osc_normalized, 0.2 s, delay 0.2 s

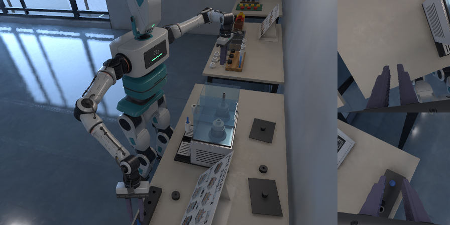R 476 -656 829, 19 -29 -94, -84 -54 0, 34. L 420 300 1100, 0 0 -100, 0 -100 0, 16. Base. Camera 922 -961 1809, -47 62 -63, 83 56 -6

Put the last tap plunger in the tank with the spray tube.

[0.001, 0.000, -0.041, 0.000, 0.000, 0.000, 0.48, 0.000, 0.000, 0.000, 0.000, 0.000, 0.000, 0.75, 0.000, 0.000, 0.000]
